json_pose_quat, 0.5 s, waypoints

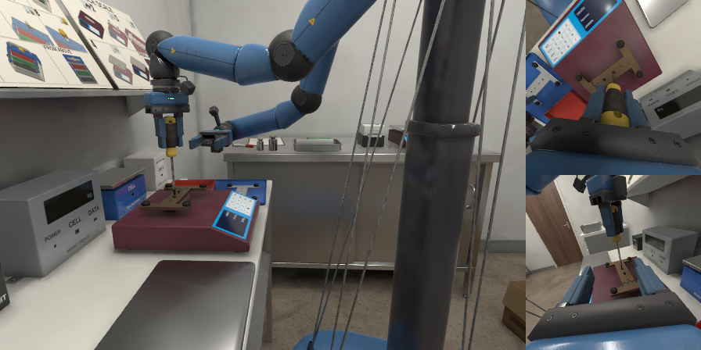R 473 -252 211, 40 91 -6, 91 -40 0, 70. L 555 -99 243, 0 -1 -100, 88 48 0, 32. Base. Camera 463 740 363, -16 -96 -25, -99 17 -1
{"right": {"position": [0.473, -0.252, 0.211], "rotation": [0.374, -0.610, -0.398, -0.574], "gripper": 0.070}, "left": {"position": [0.555, -0.099, 0.243], "rotation": [0.002, 0.512, 0.859, -0.002], "gripper": 0.032}, "base": [0.000, 0.000, 0.000]}

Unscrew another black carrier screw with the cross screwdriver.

{"left": {"position": [0.556, -0.098, 0.237], "rotation": [-0.001, 0.819, 0.573, -0.001], "gripper": 0.000}}
